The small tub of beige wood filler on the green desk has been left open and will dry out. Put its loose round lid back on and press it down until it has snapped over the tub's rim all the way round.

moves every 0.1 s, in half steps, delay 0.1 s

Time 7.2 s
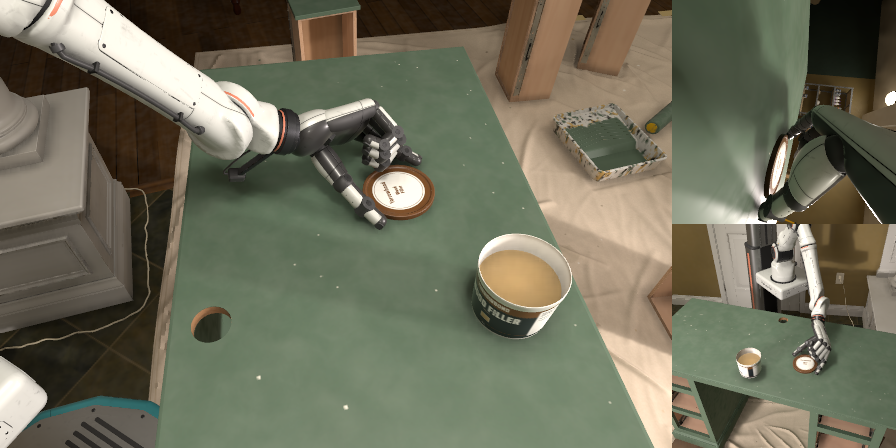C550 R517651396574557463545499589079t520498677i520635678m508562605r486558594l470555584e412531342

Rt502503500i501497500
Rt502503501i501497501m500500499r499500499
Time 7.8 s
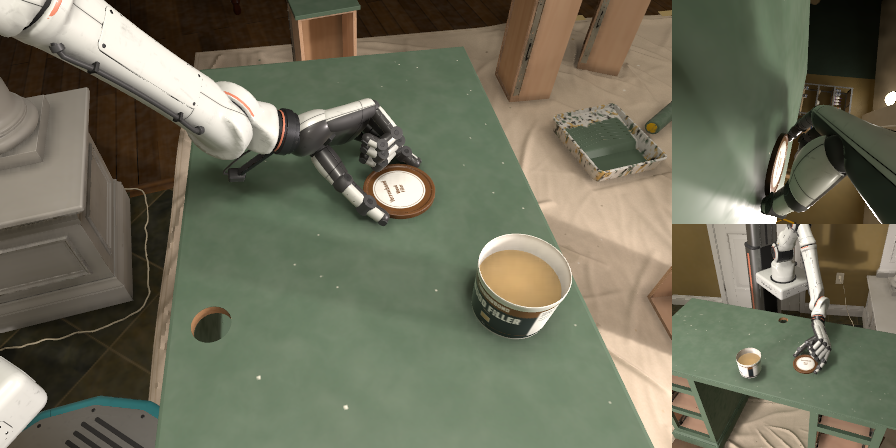C550 R517651396574557463545499589076t519500677i520635678m509561600r486557589l470556581e412531342

R501490497r500501496
R501470497i501489501m500500496r500501496l500501497
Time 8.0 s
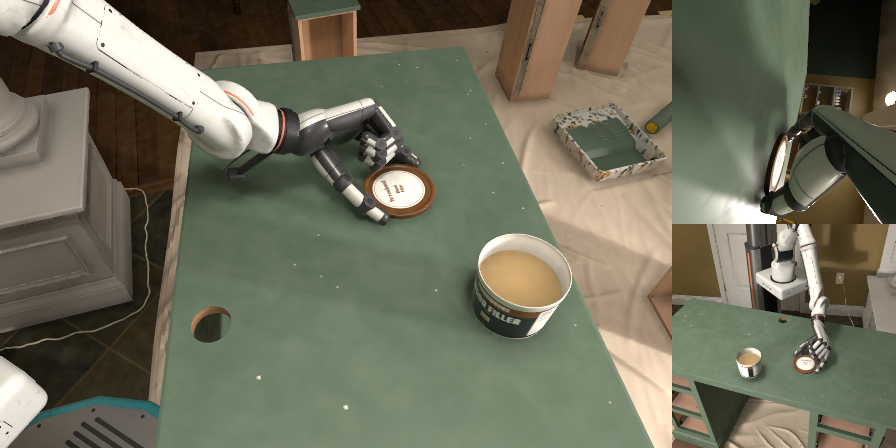C550 R516650396573557463545500589076t521500677i521634679m509561597r486557587l470557578e412531341

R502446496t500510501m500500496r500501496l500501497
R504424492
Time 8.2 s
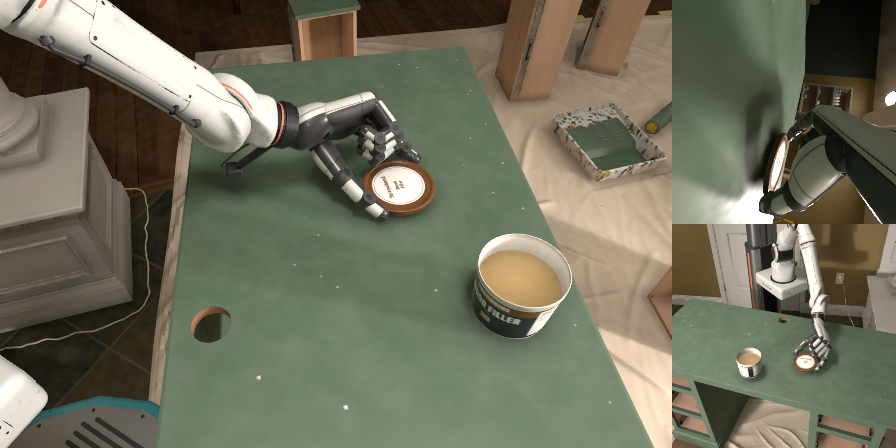C550 R517644396573557463545500589076t522500677i522634678m509562595r486558584l470557576e409528339

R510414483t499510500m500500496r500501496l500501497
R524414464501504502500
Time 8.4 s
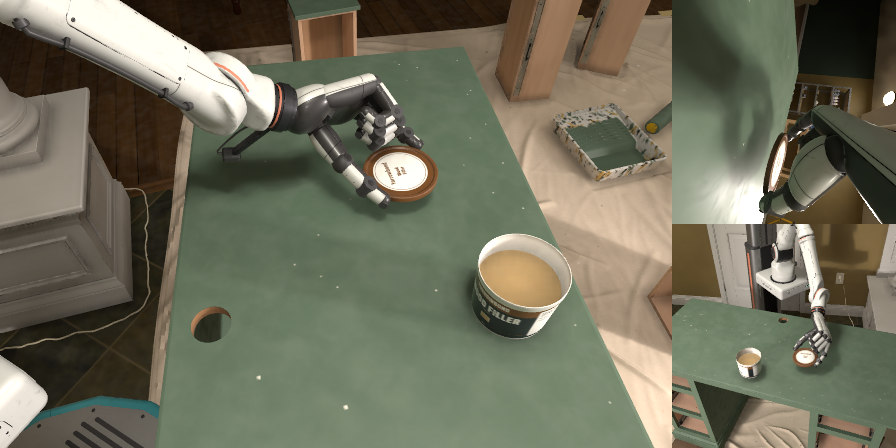C550 R517635394574557463545500589076t521500677i522634678m509561593r486558582l469558575e406523334

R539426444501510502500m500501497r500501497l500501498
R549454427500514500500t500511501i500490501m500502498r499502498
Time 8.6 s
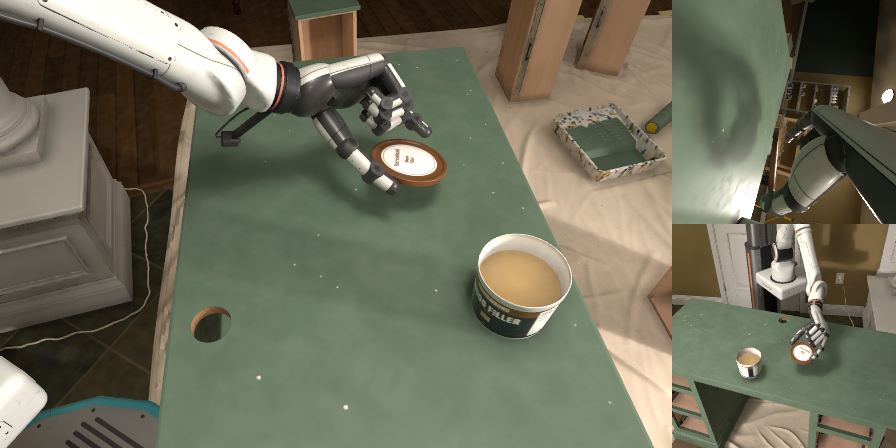C550 R521626388572557461548499588064t521508677i522625679m509562591r486559581l469559573e404520329

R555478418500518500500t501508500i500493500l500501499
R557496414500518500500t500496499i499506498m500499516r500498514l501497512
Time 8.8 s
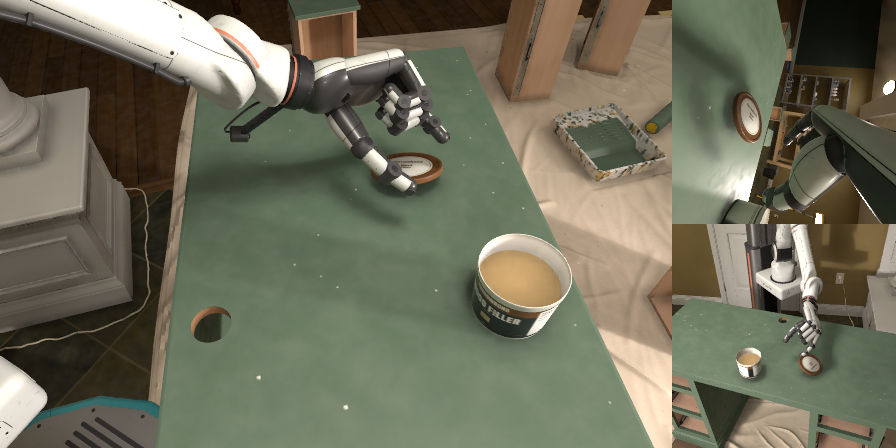C550 R527623379569558457553499585058t521513678i522621680m509563589r486560580l469559573e405519326

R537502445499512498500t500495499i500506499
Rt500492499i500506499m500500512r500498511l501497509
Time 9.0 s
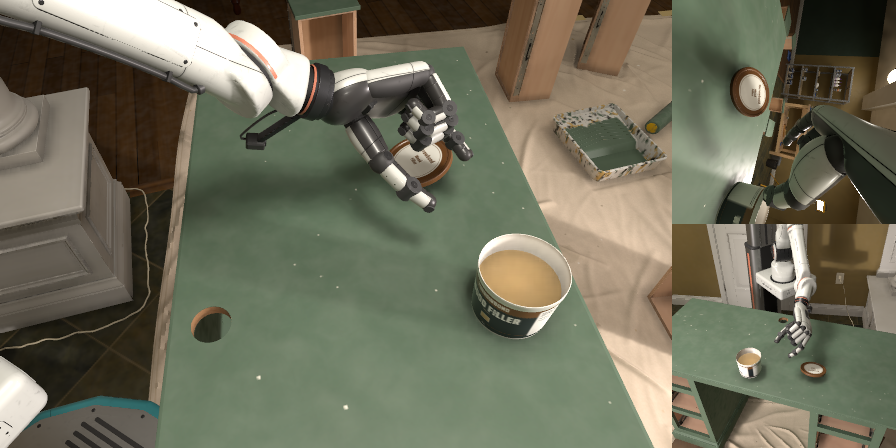C550 R531624372567558453557499582065t521508677i521627678m509561604r486557593l470556584e407519325

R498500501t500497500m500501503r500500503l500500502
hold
